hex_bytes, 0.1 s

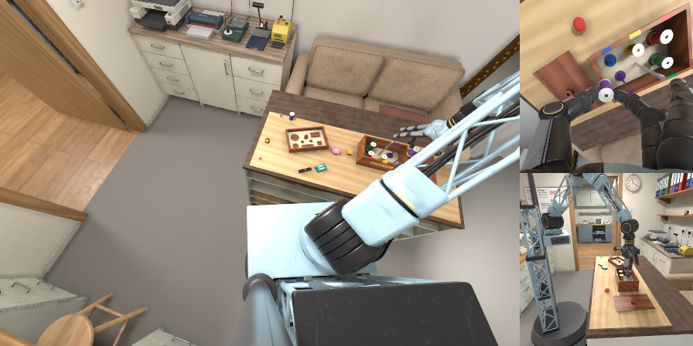R 743 780 501, -5 100 5, -68 -6 73, 24, tips 0 -25 176, 30 111 168, 0 22 178, -30 111 168. Camera 952, 0 90 43, 100 0 0

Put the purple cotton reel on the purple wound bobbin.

7EB8A7853800800800F00800800800800800800800800800800800800
